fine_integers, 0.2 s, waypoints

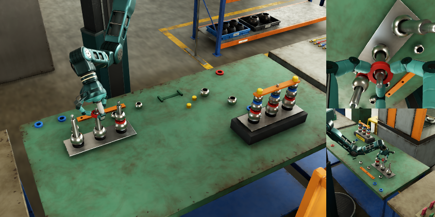R 305 -485 950, 2 0 -100, -94 33 -2, 37, tips 0 -28 136, 23 13 135, -22 13 135. Base. Camera 1148 -1167 1806, -47 63 -62, 80 60 0
30525,-48493,94997,-18052,25559,-150,3673,0,-2753,13559,2308,1333,13537,-2235,1291,13508,0,0,0

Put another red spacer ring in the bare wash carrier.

30533,-48468,92301,-18056,25572,-191,2172,0,-1274,12683,799,-73,12470,-834,-10,12505,-9,0,2
